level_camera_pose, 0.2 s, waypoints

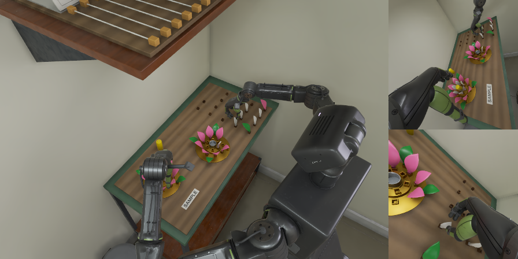R 169 1106 976, 19 98 -11, -81 22 54, 20, tips 15 29 124, 24 65 125, 6 64 125, -10 40 66, -22 39 59. L -132 882 514, 0 100 0, 2 0 -100, 96, tips 15 12 123, 21 -106 124, 4 -106 125, -13 -107 122, -28 -104 102. Base. Camera 1192, -3 78 63, 100 4 0
R542777494519598489419522554020t500500500i500500500m500500500r500500500l500500500 L467720378500600500502500400096t500500500i500500500m500500500r500500500l500500500 B500500500

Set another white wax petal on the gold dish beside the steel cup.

R544780493519598489419522554018t500503500i500498500m500498500
